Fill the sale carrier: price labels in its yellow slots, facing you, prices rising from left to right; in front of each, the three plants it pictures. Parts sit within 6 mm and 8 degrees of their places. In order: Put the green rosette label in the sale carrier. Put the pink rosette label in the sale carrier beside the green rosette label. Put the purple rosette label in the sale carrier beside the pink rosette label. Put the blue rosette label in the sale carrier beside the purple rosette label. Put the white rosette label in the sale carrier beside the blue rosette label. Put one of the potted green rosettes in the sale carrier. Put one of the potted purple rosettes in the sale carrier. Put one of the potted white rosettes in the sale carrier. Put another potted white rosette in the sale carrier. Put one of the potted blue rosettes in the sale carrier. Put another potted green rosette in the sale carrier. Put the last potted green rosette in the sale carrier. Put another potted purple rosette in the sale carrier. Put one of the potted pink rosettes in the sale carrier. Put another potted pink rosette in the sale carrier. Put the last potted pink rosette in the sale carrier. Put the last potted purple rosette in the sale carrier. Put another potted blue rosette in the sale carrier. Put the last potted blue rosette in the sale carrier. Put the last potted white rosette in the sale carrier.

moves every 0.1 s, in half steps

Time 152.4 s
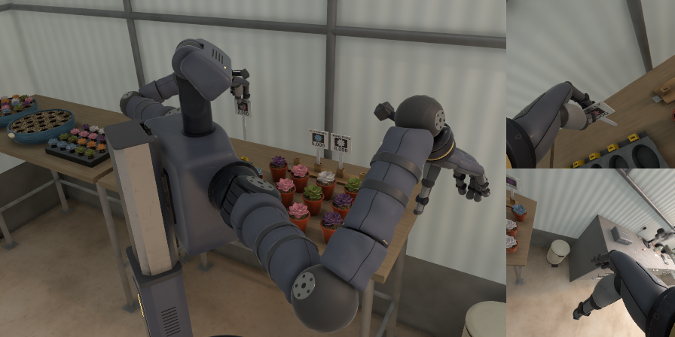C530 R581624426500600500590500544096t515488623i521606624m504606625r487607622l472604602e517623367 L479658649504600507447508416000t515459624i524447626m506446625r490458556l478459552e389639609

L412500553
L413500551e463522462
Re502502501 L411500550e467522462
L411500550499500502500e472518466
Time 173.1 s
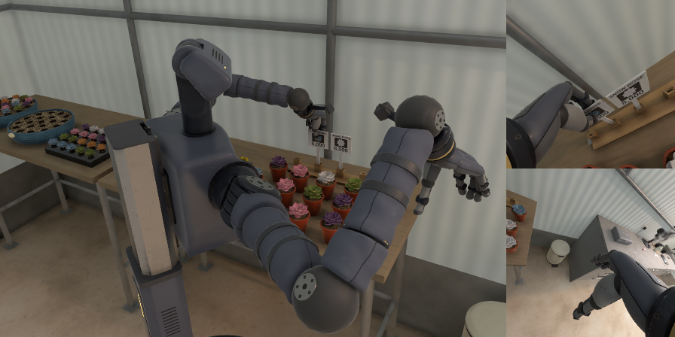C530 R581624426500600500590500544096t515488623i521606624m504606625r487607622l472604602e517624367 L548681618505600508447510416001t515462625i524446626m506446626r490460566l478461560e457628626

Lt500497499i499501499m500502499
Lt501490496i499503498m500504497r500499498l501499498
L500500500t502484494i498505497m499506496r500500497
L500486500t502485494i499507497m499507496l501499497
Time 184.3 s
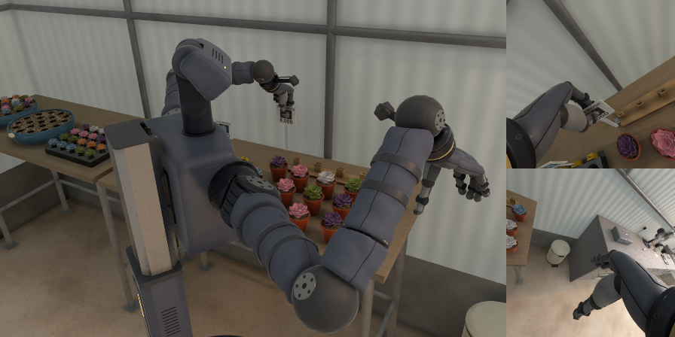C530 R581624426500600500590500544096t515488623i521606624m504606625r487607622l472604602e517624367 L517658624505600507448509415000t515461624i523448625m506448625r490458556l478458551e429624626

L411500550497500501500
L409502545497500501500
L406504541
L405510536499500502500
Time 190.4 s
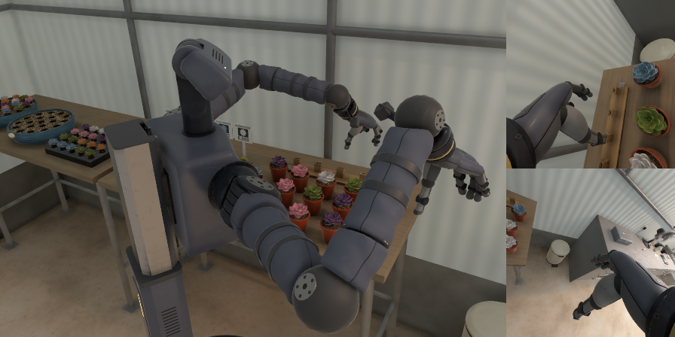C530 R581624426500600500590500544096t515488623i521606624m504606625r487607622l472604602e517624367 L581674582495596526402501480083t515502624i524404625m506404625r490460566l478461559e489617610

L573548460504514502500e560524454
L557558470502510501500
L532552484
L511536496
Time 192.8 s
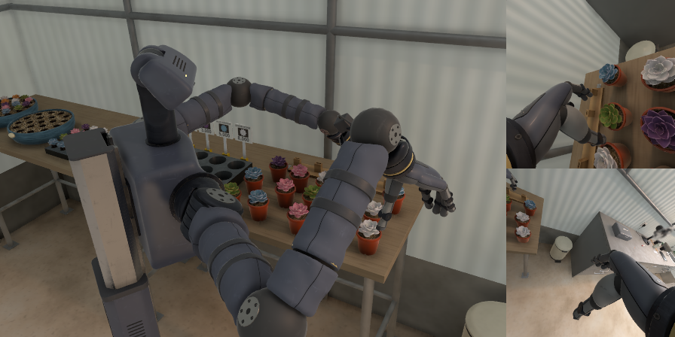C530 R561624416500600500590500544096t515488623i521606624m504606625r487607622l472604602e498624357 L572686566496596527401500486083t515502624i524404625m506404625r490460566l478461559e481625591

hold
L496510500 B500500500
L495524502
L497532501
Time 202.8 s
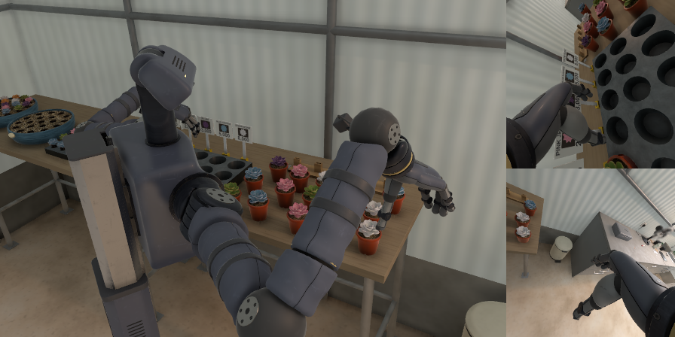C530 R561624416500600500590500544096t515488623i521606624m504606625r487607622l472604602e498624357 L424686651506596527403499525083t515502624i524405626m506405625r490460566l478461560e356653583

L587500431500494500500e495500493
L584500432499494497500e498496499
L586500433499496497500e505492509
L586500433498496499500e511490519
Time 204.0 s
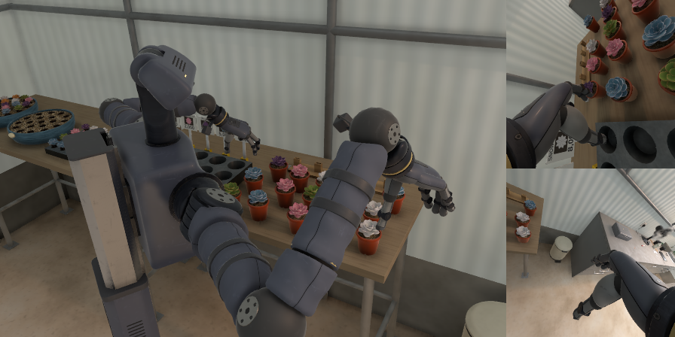C530 R561624416500600500590500544096t515488623i521606624m504606625r487607622l472604602e498624357 L481686606503596528401500512083t515502624i524405626m506405625r490460566l478461560e377640605

L584500432498492499500
L586498433500494500500
L586500433500494500500e633450538
L586500433499494497500e635454524
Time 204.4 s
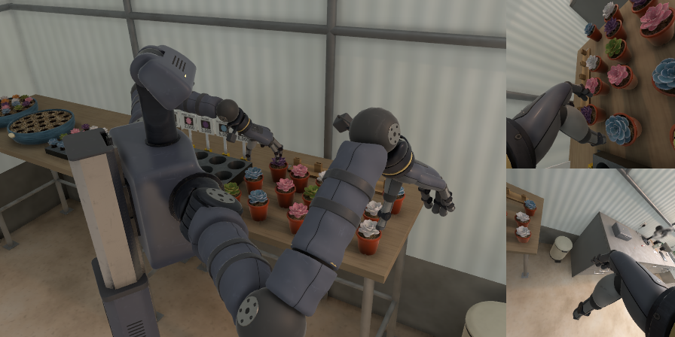C530 R561624416500600500590500544096t515488623i521606624m504606625r487607622l472604602e498624357 L500686591501596528400499507083t515502624i524405626m506405625r490460566l478461560e404629616

L586498433499494497500e638460509
L584500432500494500500
L584498432500494500500
L585498430498494499500
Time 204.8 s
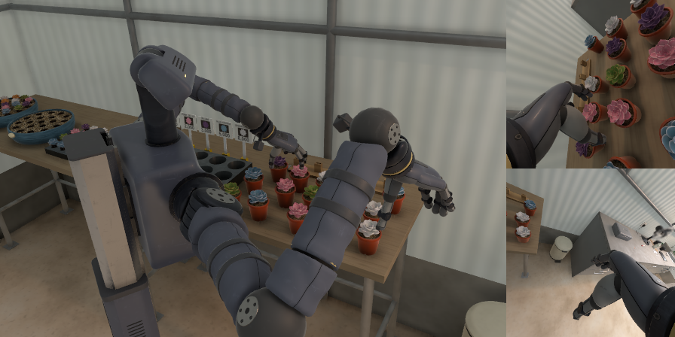C530 R561624416500600500590500544096t515488623i521606624m504606625r487607622l472604602e498624357 L519686576500596528400499502083t515502624i524405626m506405625r490460566l478461560e435622615

L585498430499494497500e623484462
L584500432501496498500e617484452
L584500432500496500500
L584500432500496500500
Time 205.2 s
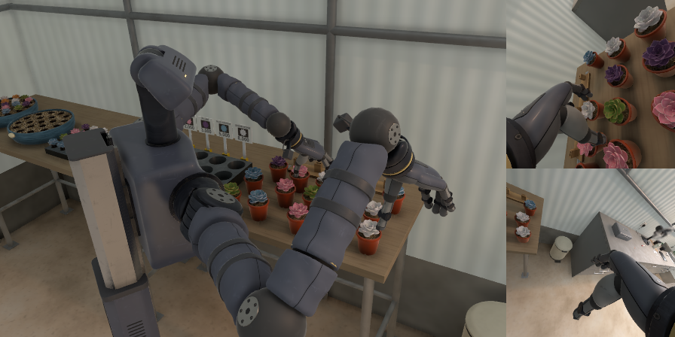C530 R561624416500600500590500544096t515488623i521606624m504606625r487607622l472604602e498624357 L538686560499596527400499498083t515502624i524405626m506405625r490460566l478461560e461619605

L583504434501496498500
L579514438499496497500e583510434
L569522445e567512441
L542528465
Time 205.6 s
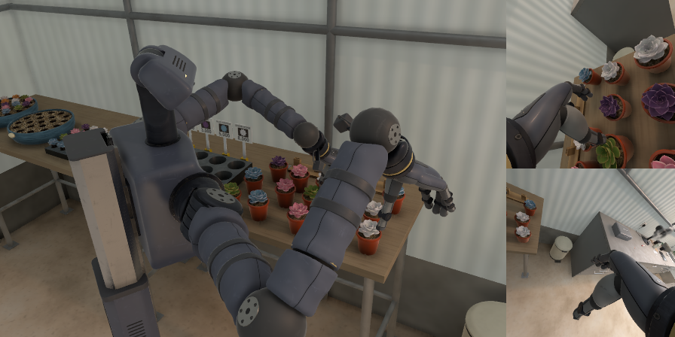C530 R561624416500600500590500544096t515488623i521606624m504606625r487607622l472604602e498624357 L556689546498596527400500495083t515502624i524405626m506405625r490460566l478461560e480621591

L518530486500500500500
L504518500
hold
L498500499501500498500
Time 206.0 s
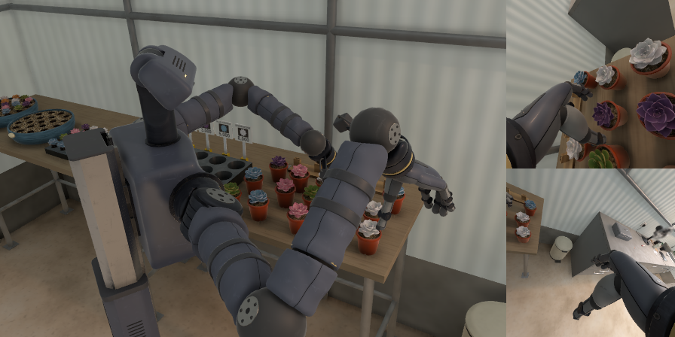C530 R561624416500600500590500544096t515488623i521606624m504606625r487607622l472604602e498624357 L558693544498596527400499495083t515502624i524405626m506405625r490460566l478461560e482624589

hold
L500500500
hold
hold
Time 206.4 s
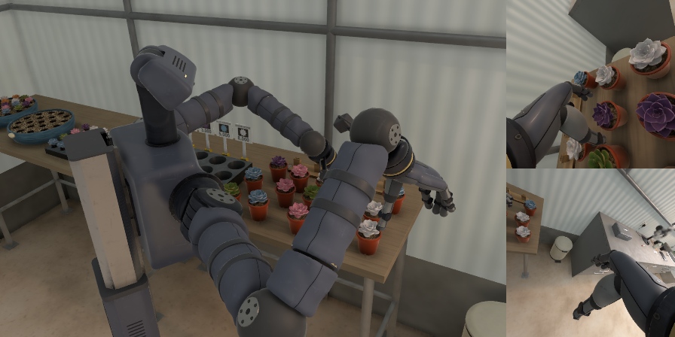C530 R561624416500600500590500544096t515488623i521606624m504606625r487607622l472604602e498624357 L558693544498596528400500495083t515502624i524405626m506405625r490460566l478461560e482624589

hold
L499498502
hold
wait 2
L500512500
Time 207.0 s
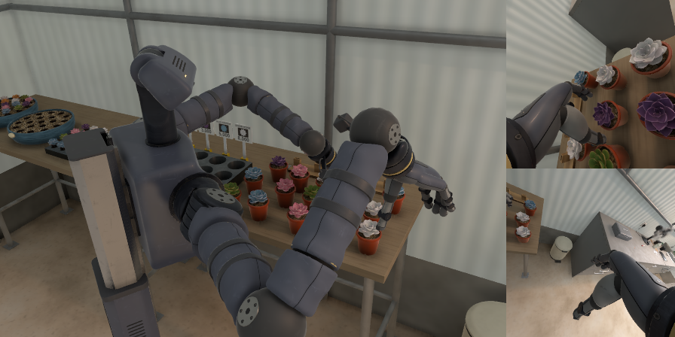C530 R561624416500600500590500544096t515488623i521606624m504606625r487607622l472604602e498624357 L558693545499596528400500495083t515502624i524405626m506405625r490460566l478461560e482624589

L500526500
L500544500
L500554500t500496500i500504500m500504500
L500546500t500495500m500505500
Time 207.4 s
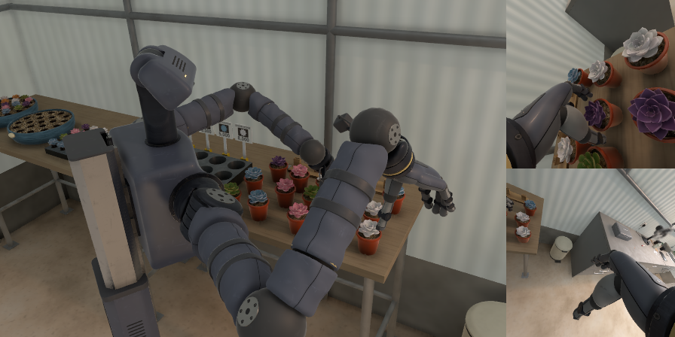C530 R561624416500600500590500544096t515488623i521606624m504606625r487607622l472604602e498624357 L558701544498596528400500495081t515502624i524406626m506405625r490460566l478461560e483629588

L500528500t500495500i500504500m500505500e504510495
L498514499t500495500i500504500m500505500
Lt500495500i500504500m500505500
L500502500t500495500i500504500m500505500
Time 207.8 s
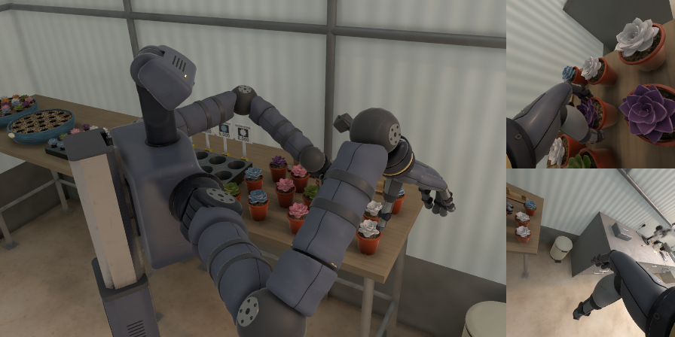C530 R561624416500600500590500544096t515488623i521606624m504606625r487607622l472604602e498624357 L558706544498596528400500495069t515495624i524411626m506412625r490460566l478461560e484631588

Lt500496500i500505500m500501500
Lt500501500i500505500m500499500
Li500505500
Lt500496500i500501500m500502500
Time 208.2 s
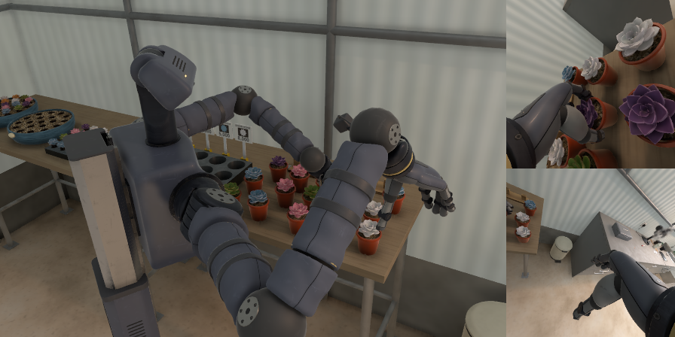C530 R561624416500600500590500544096t515488623i521606624m504606625r487607622l472604602e498624357 L558706544498596528400500495065t515494624i524416625m506413625r490460566l478461560e484631588

Lt500489500i499502500m500505500r500500498l501500498
Lt501484500i499503500m500507499r500500497l501500497
Li499505500
L500500500i500507500m500508499r500500497l501500497
Lt500487499r500500497
L498500499l501500498
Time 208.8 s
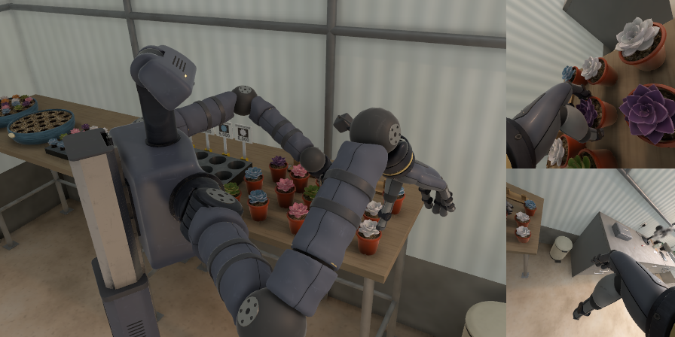C530 R561624416500600500590500544096t515488623i521606624m504606625r487607622l472604602e498624357 L558706544498596528400500495062t515492625i524415626m506413625r490460562l479461556e484631588

Lr500500497l500500498
hold
L500500500r500499497l500500498
hold
Lt501487499r500499498l500499498
L500492500
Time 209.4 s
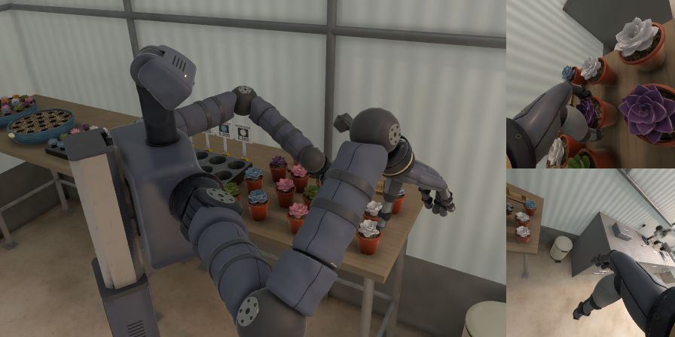C530 R561624416500600500590500544096t515488623i521606624m504606625r487607622l472604602e498624357 L558706544498596528400500495062t515492624i524416626m506413625r490459558l479460553e484631588

L500478500
L500454500m500507499r500499499l500499499
L498426499
L493406505e484448510
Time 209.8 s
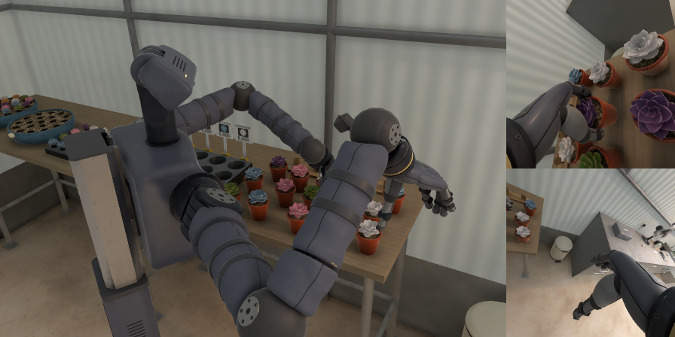C530 R561624416500600500590500544096t515488623i521606624m504606625r487607622l472604602e498624357 L558696544499596528400500495062t515492624i524416626m506414625r490458557l478459551e483626589

L485402517r499499499l500499500e471438519
L469414536500502500500
L450436556500504500500
L439462570500506500500
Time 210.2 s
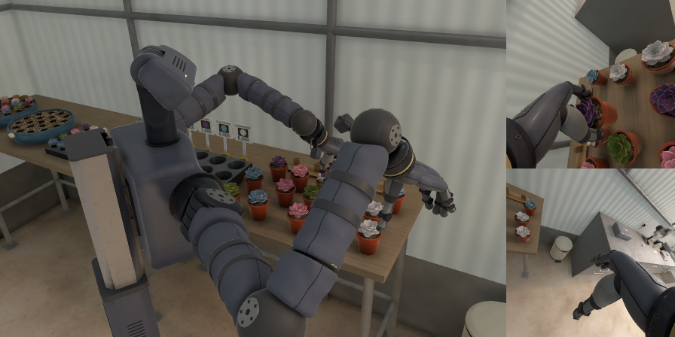C530 R561624416500600500590500544096t515488623i521606624m504606625r487607622l472604602e498624357 L551678552499596528400500497062t516492624i524416626m506414625r490458556l478458551e473616596

L433484578499506502500e409494563
L428494578499506502500e402500559
L427498576500508500500e396508554
L427500576500508500500e394514544
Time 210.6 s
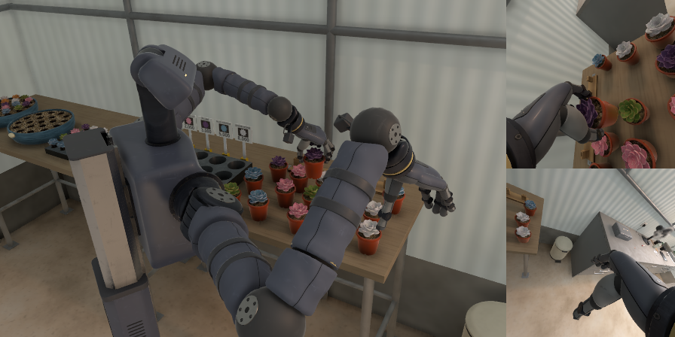C530 R561624416500600500590500544096t515488623i521606624m504606625r487607622l472604602e497623357 L536676569501596527400500502062t516492624i524416626m506414625r490458556l478458551e451616610

L426500575500508500500e389516535
L426500575500508500500
L425498572499508502500
L423498571501510503500
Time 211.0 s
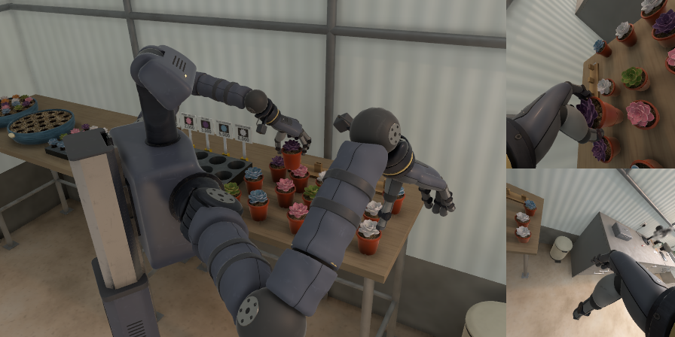C530 R561624416500600500590500544096t515488623i521606624m504606625r487607622l472604602e498624357 L519676586503596527400501508062t516492624i524416626m506414625r490458556l478458551e425621616

L421500571502510501500
L421500571500510500500
L421498571499508502500
L420498568499508502500
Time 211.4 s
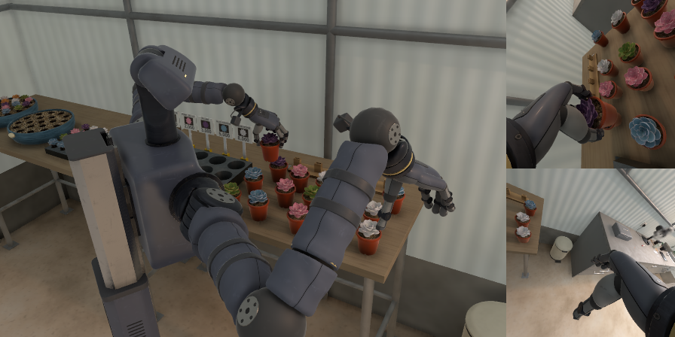C530 R561624416500600500590500544096t515488623i521606624m504606625r487607622l472604602e498624357 L502676602505596527401500516062t516492624i524416626m506414625r490458556l478458551e399630614

L419500565500510500500
L418500567502510501500
L417500566502510501500e424538459
L416498563500510500500e432538458
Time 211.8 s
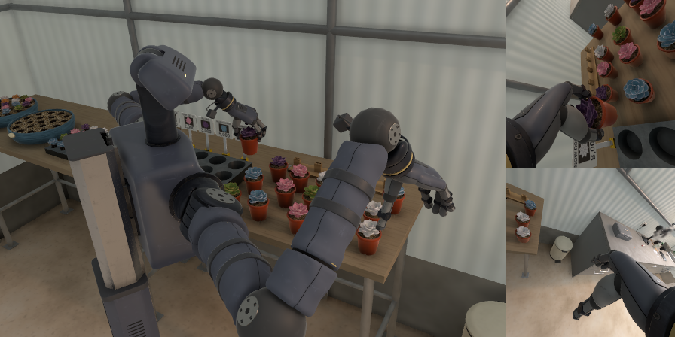C530 R561624416500600500590500544096t515488623i521606624m504606625r487607622l472604602e498624357 L483676616507596527403501523062t516492624i524416626m506414625r490458556l478458551e379638606

L416498562499510502500e446540460
Re500500500 L415500561501508503500e454534462
L413500560502508501500e461524465
Re502502501 L412500557501508503500e468522469
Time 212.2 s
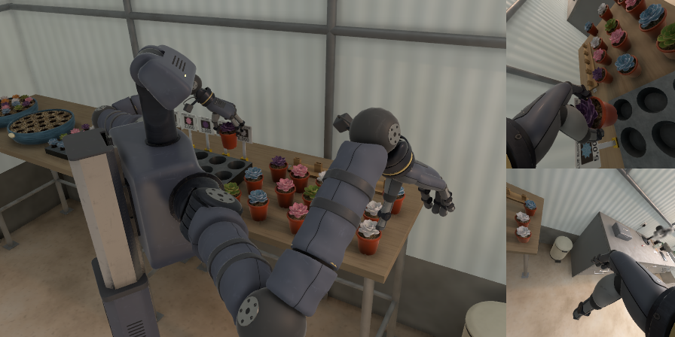C530 R561624416500600500590500544096t515488623i521606624m504606625r487607622l472604602e498624357 L464676630509596526404501529062t516492624i524416626m506414625r490458556l478458551e367646597

L414498558499508502500e474522472
L412500557500508500500e482516478
L410504556502508501500e486516482
L420516550502506501500
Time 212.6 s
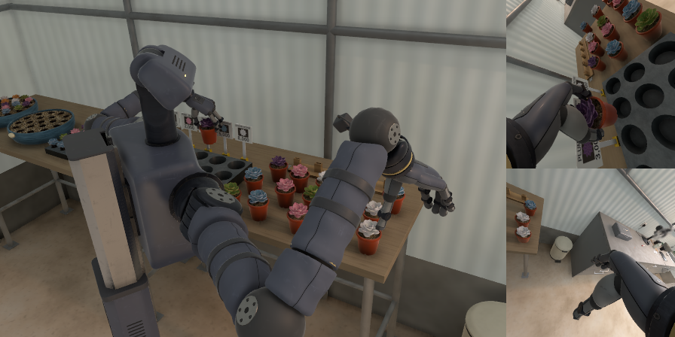C530 R561624416500600500590500544096t515488623i521606624m504606625r487607622l472604602e497624357 L444676643510596525406501535062t516492624i524416626m506414625r490458556l478458551e363650591

L434538539500504500500
L455550525
L479542512
L494526504501500503500
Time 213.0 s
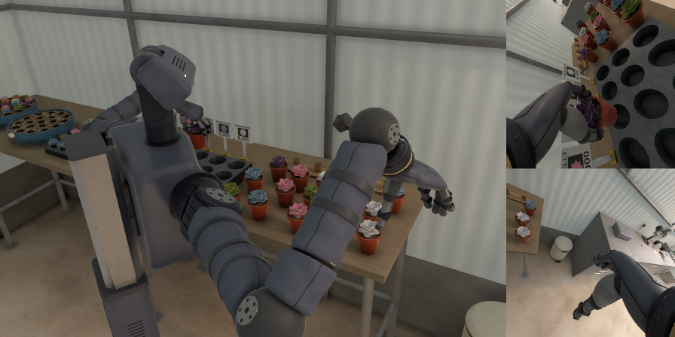C530 R561624416500600500590500544096t515488623i521606624m504606625r487607622l472604602e498624357 L434685649511596525407501537062t516492624i524416626m506414625r490458556l478458551e360652589

hold
L503500499
hold
hold
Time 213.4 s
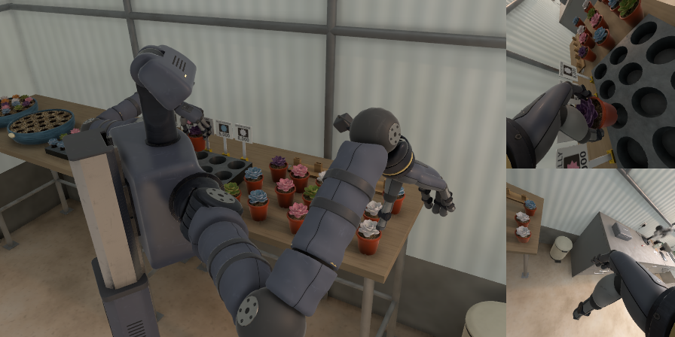C530 R561624416500600500590500544096t515488623i521606624m504606625r487607622l472604602e498624357 L434687649510596525407500537062t516492624i524416626m506414625r490458556l478458551e360652589

L500508500
L501522498
L501540498e498510495
L500556500e499516493
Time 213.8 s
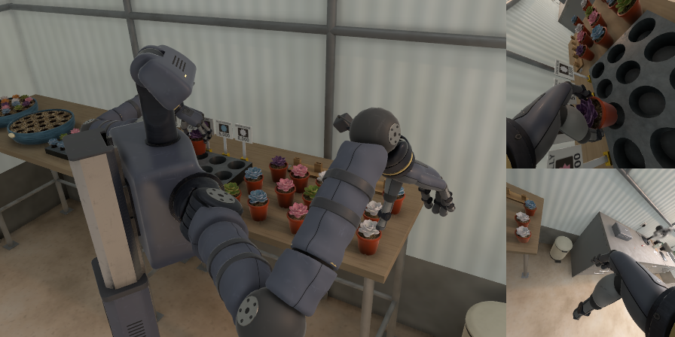C530 R561624416500600500590500544096t515488623i521606624m504606625r487607622l472604602e498624357 L434692649510596525407500537062t516492624i524416626m506414625r490458556l478458551e360653588

L500560500
L500552500
L500536500
L500522500t501490500i499505500m500505500r500499500
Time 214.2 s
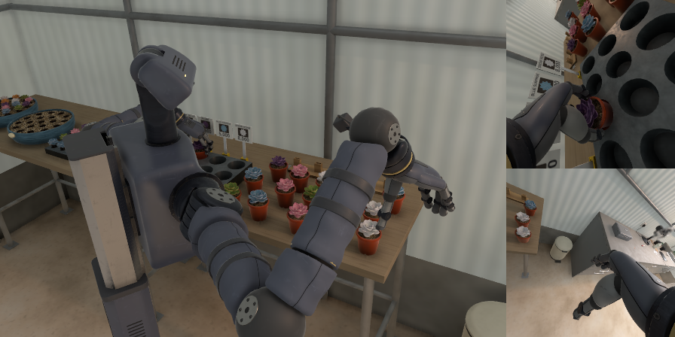C530 R561624416500600500590500544096t515488623i521606624m504606625r487607622l472604602e497624357 L434704649510596525407500537062t516492624i524416626m506414625r490458556l478458551e360655587

Lt500497500i500502500m500502500r500499500
Lt500501500i500499500m500499500r500501500
Lt500502500i500498500m500498500r500501500
Lt500503500i500496500m500496500
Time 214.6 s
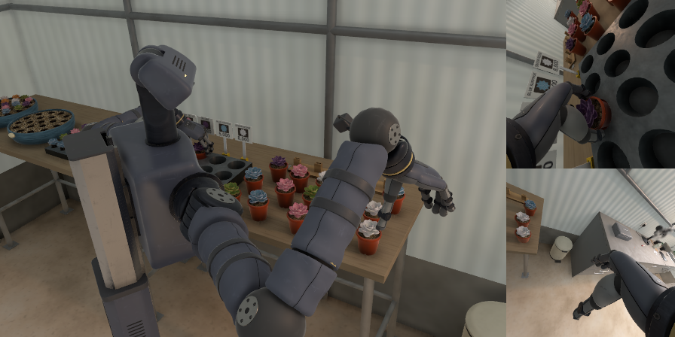C530 R561624416500600500590500544096t515488623i521606624m504606625r487607622l472604602e497624357 L434705649510596525407500537066t515494624i524414626m506412626r490458556l478458551e360655587

Lt500504500i500496500m500496500
Lt500508500i500491500m500492500r500500503l501502502
Lm500494500r500501504l500501503
Lr500501507l501502505
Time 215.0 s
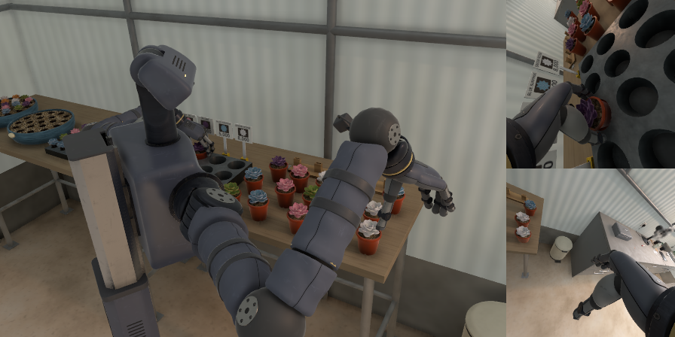C530 R561624416500600500590500544096t515488623i521606624m504606625r487607622l472604602e497624357 L434705649510596525407500537082t515502624i524405626m506404626r490459559l478460554e360655587

L500498500
L500486500r500501504l500500502
L501468498r500500502l500500502
L504440497r500500502
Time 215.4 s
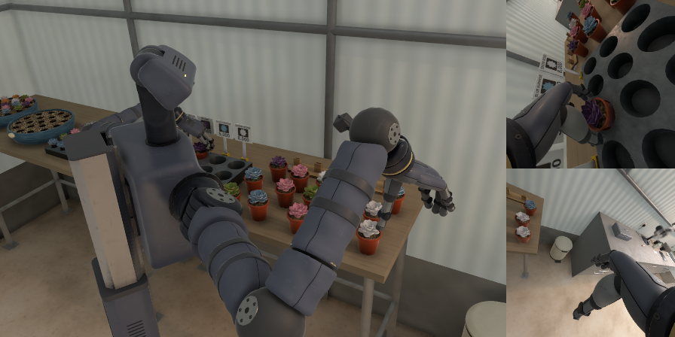C530 R561624416500600500590500544096t515488623i521606624m504606625r487607622l472604602e497624357 L434700649510596525407500537083t515502624i524404626m506404626r490460564l478460557e360655587

L511420492r500500502e502492505
L534430472l501500501
L559450453l501500501
L574474440
